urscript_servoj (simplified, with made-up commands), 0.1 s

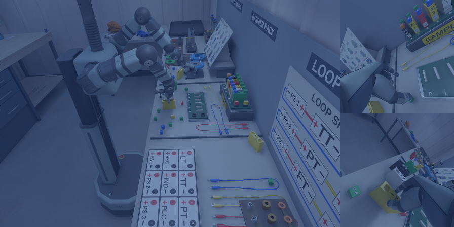R joints 115 1 34 103 -6 -10 -80, 404 63 66, 0 0 -100, -8 100 0, 10, tips 13 24 105, 12 56 106, 5 36 62, -8 34 56. L joints 137 -11 0 108 16 0 39, 549 230 145, 0 -1 -100, -83 -55 0, 33, tips 13 -8 105, 13 -71 105, 5 -36 63, -8 -34 56. Torso joints 786. Base. Camera 511 -1071 796, -7 80 -59, 100 4 -7
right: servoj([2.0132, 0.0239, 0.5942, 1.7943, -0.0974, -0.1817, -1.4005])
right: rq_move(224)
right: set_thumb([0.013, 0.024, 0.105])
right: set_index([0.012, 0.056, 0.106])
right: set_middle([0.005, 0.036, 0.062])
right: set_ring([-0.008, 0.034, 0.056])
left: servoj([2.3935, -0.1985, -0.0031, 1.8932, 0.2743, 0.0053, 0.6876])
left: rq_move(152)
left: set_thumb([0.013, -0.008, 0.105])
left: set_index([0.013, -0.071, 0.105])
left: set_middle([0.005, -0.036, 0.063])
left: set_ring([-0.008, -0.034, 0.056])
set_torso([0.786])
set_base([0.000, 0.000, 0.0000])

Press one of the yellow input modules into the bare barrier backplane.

right: rq_move(255)
right: set_thumb([0.014, 0.037, 0.100])
right: set_index([0.014, 0.041, 0.101])
right: set_middle([0.005, 0.036, 0.059])
right: set_ring([-0.008, 0.034, 0.053])
left: set_thumb([0.013, -0.007, 0.105])
left: set_middle([0.005, -0.036, 0.062])
